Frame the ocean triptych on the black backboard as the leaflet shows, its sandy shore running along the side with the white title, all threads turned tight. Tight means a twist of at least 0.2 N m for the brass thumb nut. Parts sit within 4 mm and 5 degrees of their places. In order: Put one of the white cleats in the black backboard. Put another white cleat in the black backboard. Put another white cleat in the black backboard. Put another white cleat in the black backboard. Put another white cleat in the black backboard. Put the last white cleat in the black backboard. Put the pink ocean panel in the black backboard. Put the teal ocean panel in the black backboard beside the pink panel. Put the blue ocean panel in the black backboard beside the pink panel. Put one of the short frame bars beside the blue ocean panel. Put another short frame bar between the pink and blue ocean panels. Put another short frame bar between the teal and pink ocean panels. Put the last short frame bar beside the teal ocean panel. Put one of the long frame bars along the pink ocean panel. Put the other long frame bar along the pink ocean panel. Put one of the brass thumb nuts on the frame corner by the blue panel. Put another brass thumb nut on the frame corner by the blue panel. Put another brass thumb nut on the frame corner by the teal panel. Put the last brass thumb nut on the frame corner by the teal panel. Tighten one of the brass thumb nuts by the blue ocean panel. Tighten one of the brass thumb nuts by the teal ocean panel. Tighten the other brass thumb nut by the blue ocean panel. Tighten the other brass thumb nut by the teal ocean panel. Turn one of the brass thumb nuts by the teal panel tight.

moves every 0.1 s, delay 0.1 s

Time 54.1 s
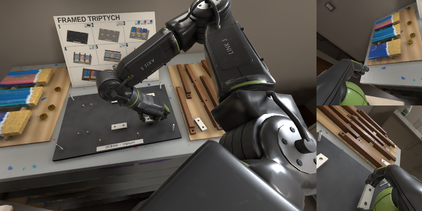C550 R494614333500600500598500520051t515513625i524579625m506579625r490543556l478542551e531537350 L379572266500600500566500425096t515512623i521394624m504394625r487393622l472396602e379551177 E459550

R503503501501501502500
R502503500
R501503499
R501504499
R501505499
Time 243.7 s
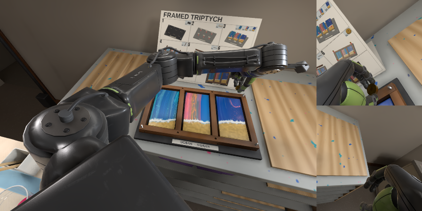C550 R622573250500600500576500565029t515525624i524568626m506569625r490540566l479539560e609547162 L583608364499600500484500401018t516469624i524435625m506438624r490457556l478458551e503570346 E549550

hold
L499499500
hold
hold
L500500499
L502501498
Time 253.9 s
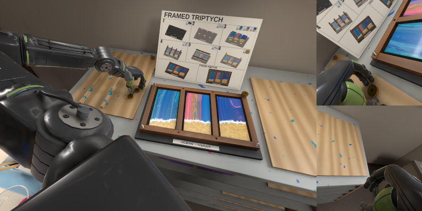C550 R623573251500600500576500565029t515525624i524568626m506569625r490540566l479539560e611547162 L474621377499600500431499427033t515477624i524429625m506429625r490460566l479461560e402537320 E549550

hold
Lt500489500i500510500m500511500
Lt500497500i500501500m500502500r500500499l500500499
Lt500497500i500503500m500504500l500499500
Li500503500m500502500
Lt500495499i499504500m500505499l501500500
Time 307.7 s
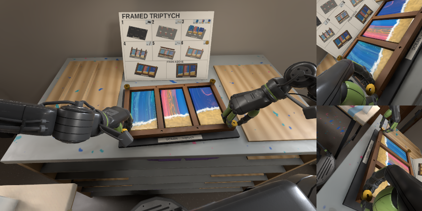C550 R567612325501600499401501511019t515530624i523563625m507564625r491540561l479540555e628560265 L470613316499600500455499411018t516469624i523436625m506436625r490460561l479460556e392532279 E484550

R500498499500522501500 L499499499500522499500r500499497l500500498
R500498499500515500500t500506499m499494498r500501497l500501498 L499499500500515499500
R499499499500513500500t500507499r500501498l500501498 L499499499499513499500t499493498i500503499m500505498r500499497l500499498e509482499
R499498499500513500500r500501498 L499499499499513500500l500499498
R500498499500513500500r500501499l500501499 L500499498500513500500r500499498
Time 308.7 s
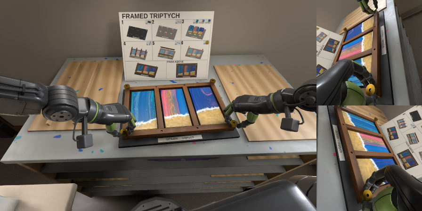C550 R567612325500600499423501564019t515530624i524563625m506564625r490542556l478542551e629564250 L469613316500600500414500449019t515470624i524436625m506436625r490457556l478458551e398516276 E484550

hold
R499499499501499500500t500506498i499497499m500495498r500501500 L499499499t500495499m500503499
R499499499501496500500t500502500i500499500m500499500r499500500 L499499500500496500500t500498500i500501500m500501500e504496500
R500499499500491500500t500499500i500502500m500501500 L499500498500491500500t500501500i500499500m500499500e500500500
R500499499500482500500t500497500i500504500m500504500r500499500 L500500498500483500500t500503500i500497500m500497500
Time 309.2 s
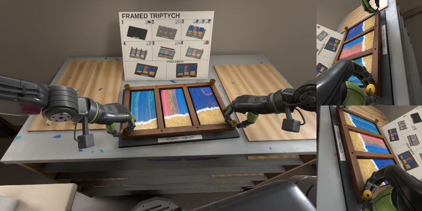C550 R567612325500600500420500560020t515530624i524563625m506564626r490543556l478542551e629564250 L469613316500600499416500446020t515471624i523436625m506436626r490457556l478458551e399515276 E484550

R499499500500475499500t500497500 L500500499500476500500i500497500
R498499500500472499500e500496522 L498499501501471500500
R499499499500468500500i500501500m500501500r500499502l500499501 L499499500501467500500
R500499499500459500500t500499500l501498502 L500499499501458499500e509519517
R500499500500452500500l501498502 L501499500500452499500
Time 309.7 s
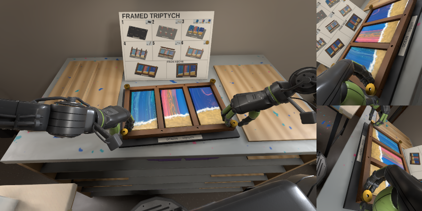C550 R568612325501600500401501512026t515527624i524567625m506568626r490541557l478541552e629562260 L470613316500600499454499411026t515473624i523433625m506433626r490457556l478458551e391530277 E484550

R499499501500449500500i500501500r500501504l501498503 L500499500500449499500m500499500r500500501l500500501e535508531
R499500500500449500500t500499500r500500504l500500505 L499500500500448500500r500501502l500501501
R498499499500449500500l500500504 L499500499500448501500t500501500i500499500r500502506l501502505e546508531
R498498499500449500500t500501500m500498499r500499505l500500504 L500500498500449501500t500498500i500501500m500502499r500503509l501503508
R499499498500449500500t500506499i500498500m500496499r500499503l501500502e478484539 L500499498500448500500t500494499i500503500m500504499r500502506l501502506e541511521
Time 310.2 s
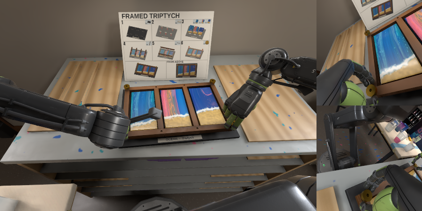C550 R567613325500600500433500426028t515526624i524568625m506568626r490541562l478539557e622552284 L469613316501600500546500411027t515474624i523433625m506432626r490458560l478460554e407536291 E484550

R499499499500460500500t500504500i500497500m500495500r500499504l501500502 L500500498499459500500t500496500i500504500m500505500r500501505l501501504
R499498499500484499500t500499500i500497500r500500502 L500500498499484501500t500497500i500504500
R499499498500510499500i500496500m500496500 L499500497500510501500t500503500i500504500m500499500
R500499498501534500500m500501500 L499499497500533500500t501497500i500501500m500501499
R500498499501547500500i500496501 L499499498499547500500t500492498i500502499m500504498r500500498l500499498e469488483
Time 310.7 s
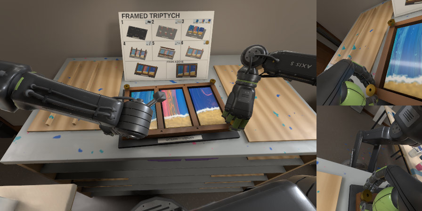C550 R567613324501600500458500409022t515526624i524564625m506563626r490540566l479539560e617548294 L470613315500600500570500429021t515472624i524437626m506434625r490460566l479461559e418539296 E484550

R500498499500551500500t500502500i500501500m500498499 L500499498500551501500t501487497i499505498m500506498r500500497l501500497
R499499500500551500500t500507499i499499499m500494498r500500498l500500499 L499499498500552500500t500489497l501500497e457491472
R499499500500551500500t501512498i499496498m500492498r500500497l500500497 L498499499500552500500t500489497i499507498m499507498r500500497l501500497
R500498499500551500500t501511497l501500497 L498499499500552500500r500500497e464493468
R500498498500551500500t501507498m500495498r500500497e508522450 L499499499499552500500t499490497l500500498
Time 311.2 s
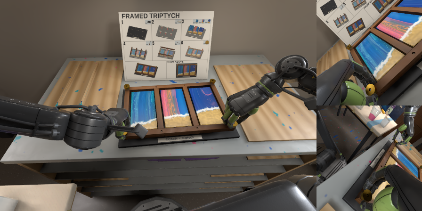C550 R567612325501600499402501482019t515529624i524563625m506563625r490540564l479539558e627556273 L470613316500600500483500401018t516469624i524437625m506436625r490460562l479461556e397534284 E484550

R500498498501544500500t501508498m500494498r500500497l501501497 L499499499500545500500m500506498r500500497l500500498
R500498499501529500500t501508498m500493497 L498499499501530499500
R500498499500518500500t501510498i499495499r500500497 L498499499500518499500r500499497l500499498
R499499499500513500500m499492497r500500497l500500498 L499499499500513499500e508484499
R499499498500512500500t501509498i499496499m499493497l500500498 L499499499500513500500
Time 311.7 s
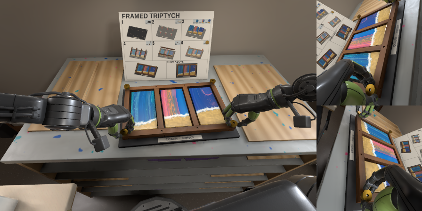C550 R567612325500600499409500542019t515529624i524563625m507563625r490540560l479540554e629563255 L470613315500600500429500429018t516469624i524437625m506436625r490460558l479460553e390527275 E484550

R500498498500513500500t501507498i499498499m500494498r500501497l500500498 L499499499499513500500t499491498i499504499m500505499r500499498l500499499
R500499499500513500500l500501498e499505491 L499499499499513500500t499493498m500504498e518478502
R500499499500513500500t501508498i500497499m500494498 L499499499500513500500t499494498i500503499r500499499
Rt500504499i500498500m499497499r499500500l500501500 Lt500497499i500502499m500502499
R499498498500498499500t499500500i500500501m499500500r500499501l500499501 L499499499501498500500t501500500i501500500m500500501r500501501l500501501e503497501
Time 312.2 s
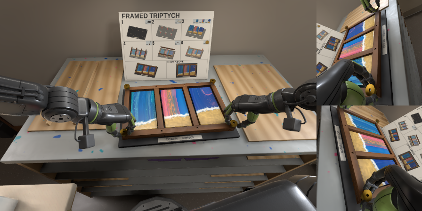C550 R567612325499600499422500562019t515529624i524563625m507563626r491541557l479541551e629564250 L469613316500600499415500448019t515470624i524437625m506436625r490459557l478459552e398515275 E484550

R499498499500487499500t500497500i500502500m500502500l500499501 L499500498500488500500t500502500i500498500m500498500r500501501e487515499
R499499499500479500500t500496500i500503499m500503499 L499499498500480500500t500503500i500497500m500497500
R499499499500475500500 L499499500500475500500
R499499499500474500500t500499500i500502500m500502500 L499499501501473499500
R500499500500466500500m500502500r500500502l501499503 L500499500501465499500e499523510
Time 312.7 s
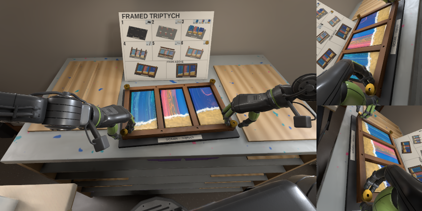C550 R567612325500600499406501534026t515525624i524566625m506566625r491540558l478540552e629563255 L469613315500600499435499424025t515473624i524434625m506432625r490460558l478460552e391525275 E484550

R500499500500456500500i500501500r500501505 L500499500500456500500
R499499500500450500500i500501500 L501499500500450500500e527510529
R498500500500449500500r500499503l500500502 L500499500500448500500i500499500r500500502l501500501
R499499500500449500500r499500502 L499500499500449500500t500501500l500500503e544508532
R499499499500449500500t500501500i500499500m500498500r499500504l500500504 L499500498500449500500t500499500i500501500m500502500r500500508l501501507
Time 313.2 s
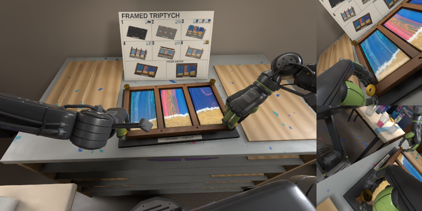C550 R567612325501600500412501452028t515526624i524568625m506568625r491540563l479539556e626555276 L470613316501600500515499401026t515473624i524433625m506432625r490460559l478460553e399534286 E484550

R498499499500449500500t500502500m500499500r500501503e480483542 L500500498500448501500t500497500i500501500e544509525
R498499498500450500500t500500501r500500502 L500500498500449501500t500500501i500500501m500501500
R499498499500467500500t500504500i500496500m500495500 L500499498500466501500t500497500i500504500m500505500
R499499499500492500500t500504500 L500499498499491501500t500496500
R500499499501518500500t500505500i500496500 L500500498499518500500t500495500i500506500m500499500
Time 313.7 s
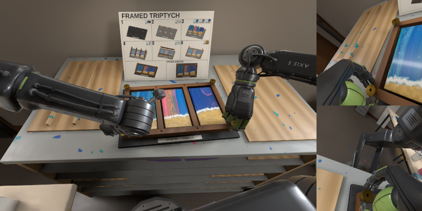C550 R567612325500600500471500404022t515528624i524565625m506565625r490540566l479539559e616547296 L469613316500600501580500440022t515472624i524435625m506435625r490460566l479461560e418540296 E484550

R500498498501539499500t500499500i499500500m500499500 L499500498500539500500t500498500i500501500m500501499e477488488
R500498498500549499500t501504499i499498500m500498499r500500499 L499499498500549500500t500495498i499502499m500504498r500500499l500500499
R500499499500551500500t503510497i499496499m500496498r500500497l500500498 L499499498500551501500t500491497i499503498m500506498r500500497l501500497e459488476
R499499499500551500500t503514496i499494498m500494497l501500497 L498499498500552501500t499490497i499505498
R500498499501552500500t502509498i500497499m500495498r500500497 L498499498500552500500t499489497r500500497e459494468
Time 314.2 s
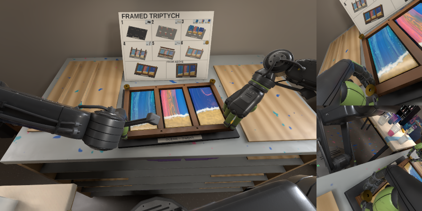C550 R567612325501600499413501451019t515529624i523563625m506564625r490540564l479539558e624553282 L470613316500600500516500401018t517470624i524437625m506436625r490460564l479461558e405535289 E484550

R500498499501551500500i500497499m500494498r500500497l501501497e511521449 L498499498500551500500m500505498r500500497l501500497
R499498499500549500500t501509498i500496499r500500497 L498499498499550500500i499505499m500506498
R499499499500540501500t501510497m500492497r500500497l500500498 L498499499499541500500t498490497i499506499r500500497
R500498499501525501500t501510498m499494498r500500497l500500498 L498498500500526499500m500507498r500500497l500500498e499484491
R500498499500517500500t501508498i499497499l500500498 L499499500500517499500
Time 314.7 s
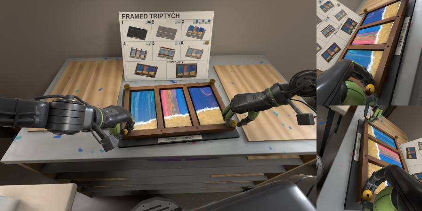C550 R567612325500600499406500533018t515530624i524563625m507564625r490540560l479540555e629562258 L470613315499600499437499423017t516469624i524437625m506435625r491460560l480461554e390530276 E484550

R499498499500514500500r500501497l500501498e500506488 L499499500500514499500
R499498499500513500500l500501498 L498499500500513500500t499492497i499504498m500506498r499499498l500499499
R499498499500513500500m500494498 L499499499500513500500t498493498i500503499m500504499l500499499e517476502
R500499499500513500500 L498499499500514500500t498492498m500505498e519475502
R500498499501512500500t501506499i500498500m500496499r500501499 L498499499500511500500t499494499m500504499
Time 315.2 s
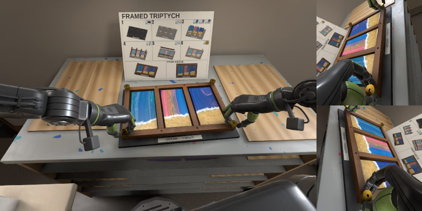C550 R567612325500600499417500556019t515530624i523563625m506563625r490541557l478541552e629564252 L470613315500600500418500442018t515469624i524438625m506436625r490459557l479460552e394520275 E484550

R499498499500503499500t500502500i500499500m500499500r500501500 L499499500500502500500t500498500i499501500m500502500
R499499499500493499500t500498500i500501500m500501500r500500501 L499499499500494500500t500501500i499499500m500499500r500500501
R499499499500483500500t500496500i500503500m500503500r500499501 L499500498500484500500t500503500i499496500m500497500
R499499499500476500500i500503500m500503500 L499500499500476500500
R499499500500473500500i500502500 L498499501501473500500
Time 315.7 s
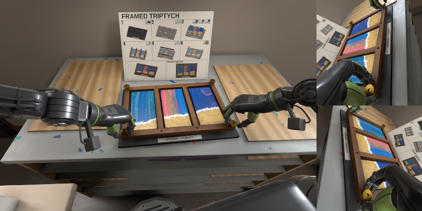C550 R567612325500600499412500548024t515527624i524566625m506566626r491541557l478541551e628564252 L469613315500600499425499434022t515471624i523435625m507433626r490459558l479460552e394520275 E484550

R499499500500469500500m500502500r500500502l500499502e499495525 L499498501501469500500e497525508
R500499500500461500500i500501500m500501499l500499505 L501499500500459499500
R500499500500452500500i500501500r499500505 L501499500500451499500i500501500e522513526
R499500499500449500500i500501500 L500499500500449500500t500501500i501499500r500500502l500500502
R499499500500448500500r500500502l500500502 L500500499501448500500m500499500r500500504l500500504e542504533
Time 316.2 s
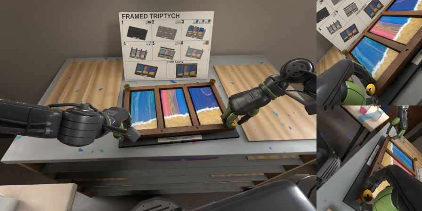C550 R567612325500600500403500476027t515526624i524567625m506568625r490540561l478540556e628558269 L470613316501600500489500401025t515473624i523434625m507432626r490459558l479460552e394533281 E484550

R498499499500449500500r500500502 L499500499500449500500t500502500l500501505
R498499499500450500500t500502500i500499500r500500504l501499503 L499500499500449500500t500498500i500501500m500502500r500500506l500501505
R498499499500450500500t500507499i500497500m500498500r500500502l501500501e479484539 L500500498499449501500t500493499i499504500m500505499r500500503l501500502e541512522
R499499498500459500500t500505500i500495500m500496500r500500502l501500502 L500500497499459501500t500495500i500505500m500506500r500500503l501500502
R499498499500482500500t500499500i500495500m500496500 L500499497500482501500t500501500i500505500m500505500
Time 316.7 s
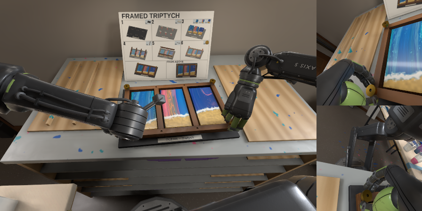C550 R567613325500600500463500407024t515528624i524566625m506567625r490540565l479539559e618549293 L470613316501600500574500433021t515471624i523435625m507434625r490460565l479461558e415539295 E484550

R499499498500507499500t500498500i500495500m500496500 L499499498500507500500t501500500i500500499m500501500
R500499498501531499500i500499500m500496500 L500500498499531500500t501494498i499501499m500502498
R500498499501546500500t500506499i499498499m500499500l500500499 L500500498499545501500t501489497i499504498m499505497r500500497l500500498e472487485
R500498499501551500500t501511498i499496499m500498499r500500497l500500497 L499499498500551501500t501488497i499505499m499506497
R500499500500552500500t501511497i499496498m500497498 L499499498500552500500t500490498i499506499r500500497l501500497e458490473
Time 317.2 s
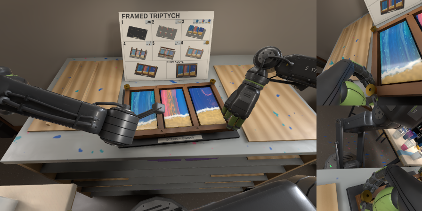C550 R567612325501600500429501430020t515528624i524563625m506564626r490540566l479539559e621550288 L470613316500600500542500409018t516469623i523437625m506436625r490459564l479461558e411537293 E484550

R500499499500551500500t501509498i499495499m500495498r500500497 L498499498500551500500r500500497l501499497
R499498499500551500500t501507499i499496499r500500497l501501498e512522450 L498499499500552500500t499491498e461493467
R499498499500552500500l501501498 L498499499499553500500r500500497l500500498
R500498499501546500500t502507498r500500497l501501498 L499499499500546500500r500500497l500500498e484483478
R500499499501530500500t502509498r500500497l500500498 L499499499500530499500
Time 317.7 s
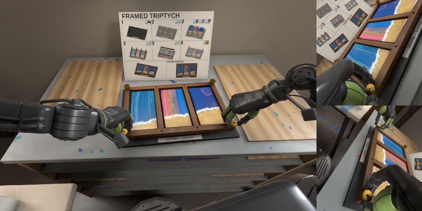C550 R567612325501600499402501518019t514530624i523562625m506564625r490540561l479540555e628561263 L469613316499600499449499414018t516469624i523437625m506436625r490460560l479461554e391532278 E484550

R500499499500518501500t502510497i499495498m500494497l500500498 L499499499500519499500
R500498499500514500500t501507498i500496499m500495498r500501497l500500498 L499499500500514499500t499491497r500499498l500499498
R499498499500513500500l500501498e500506489 L499499499500513499500t498495498i500503499m501504499
R499498499500513500500 L499499499500513500500
R500498499500513500500r500501499l500501499 L499499499500513500500r499499499l500499499
